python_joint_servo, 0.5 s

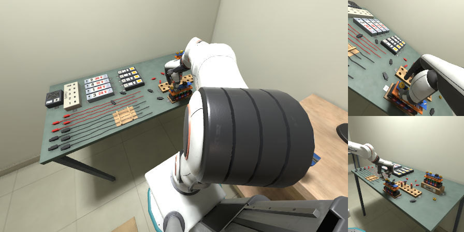R joints 36 -14 123 23 48 -70, 498 -187 127, 8 -1 -100, 100 1 8, 22, tips 21 36 176, 21 96 178, 9 63 105, -14 57 94, -30 56 85. Torso joints 351. Base. Camera 3 116 589, 50 -32 -80, -54 -84 0
arm.servo_j([0.629, -0.244, 2.145, 0.406, 0.844, -1.229])
arm.gripper.move(0.022)
arm.move_thumb(0.021, 0.036, 0.176)
arm.move_index(0.021, 0.096, 0.178)
arm.move_middle(0.009, 0.063, 0.105)
arm.move_ring(-0.014, 0.057, 0.094)
arm.move_little(-0.030, 0.056, 0.085)
torso.move(0.351)
base.move(0.000, 0.000, 0.000)

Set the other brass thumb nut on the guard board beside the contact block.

arm.servo_j([0.705, -0.109, 1.942, 0.361, 0.935, -1.246])
arm.gripper.move(0.023)
arm.move_middle(0.009, 0.062, 0.106)
